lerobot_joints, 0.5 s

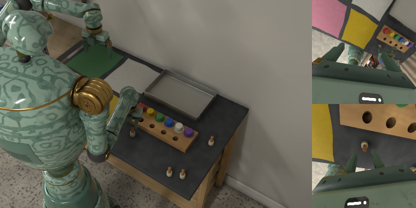R joints -8 -3 2 116 126 137 116, 292 -236 86, -1 1 -100, 18 -98 -1, 42. L joints 109 4 -103 88 -100 95 -129, 410 -39 389, 0 0 -100, 0 -100 0, 110. Torso joints 492. Base. Camera -640 -722 1413, 62 24 -75, 36 -93 0
{"right_j1.pos": -7.6, "right_j2.pos": -3.4, "right_j3.pos": 1.5, "right_j4.pos": 116.0, "right_j5.pos": 125.7, "right_j6.pos": 136.5, "right_j7.pos": 115.6, "right_grip.pos": 38, "left_j1.pos": 109.4, "left_j2.pos": 4.3, "left_j3.pos": -103.2, "left_j4.pos": 87.9, "left_j5.pos": -100.2, "left_j6.pos": 95.0, "left_j7.pos": -128.7, "left_grip.pos": 100, "t1.pos": 492.3, "forward.pos": 0.0, "left.pos": 0.0, "turn_left.pos": 0.0}

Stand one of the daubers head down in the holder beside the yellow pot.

{"right_j1.pos": -7.8, "right_j2.pos": -3.5, "right_j3.pos": 2.2, "right_j4.pos": 113.2, "right_j5.pos": 129.4, "right_j6.pos": 131.1, "right_j7.pos": 118.8, "right_grip.pos": 31, "left_j1.pos": 109.4, "left_j2.pos": 4.4, "left_j3.pos": -103.2, "left_j4.pos": 87.9, "left_j5.pos": -100.3, "left_j6.pos": 95.0, "left_j7.pos": -128.6, "left_grip.pos": 100, "t1.pos": 492.4, "forward.pos": -0.2, "left.pos": 0.0, "turn_left.pos": 0.0}
